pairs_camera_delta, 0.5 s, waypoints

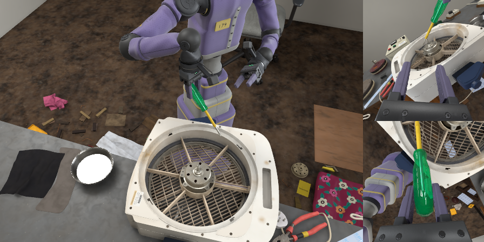R 39 -91 869, 10 71 70, -72 54 -44, 27. L 216 -130 968, -56 67 -49, -66 -1 75, 40. Camera 1636, 0 -62 -78

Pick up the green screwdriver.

R: position x=+71 y=-49 z=+23 rotation rx=+6.0 ry=-16.9 rz=-9.7 grip=-26 | L: position x=-26 y=+39 z=-11 rotation rx=-3.7 ry=-1.4 rz=-6.0
